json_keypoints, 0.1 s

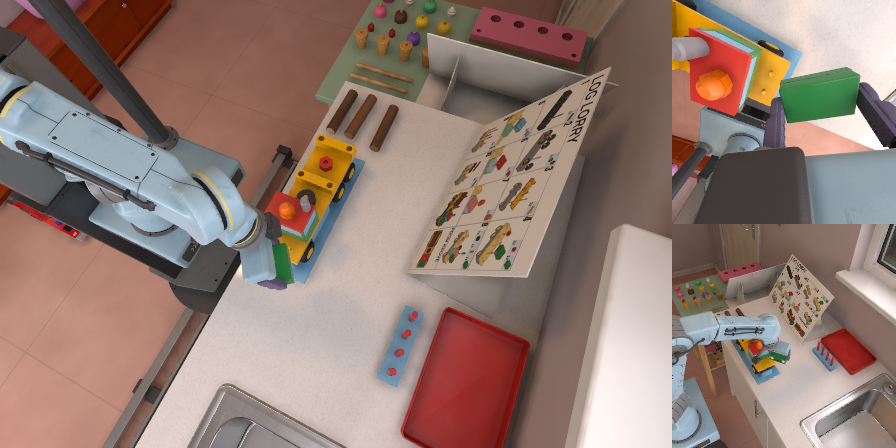R 488 -24 171, 18 14 -97, 61 -80 0, 67. Base. Camera 709 -151 769, -21 32 -92, 90 42 -6
{"arm": {"points": [466.0, -41.3, 288.0, 461.9, 10.2, 171.3, 514.4, -58.9, 171.2]}, "base": [0.0, 0.0, 0.000]}

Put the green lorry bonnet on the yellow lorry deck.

{"arm": {"points": [452.2, -37.9, 294.9, 435.1, 6.8, 178.3, 500.3, -34.0, 178.5]}, "base": [0.0, -0.1, 0.000]}
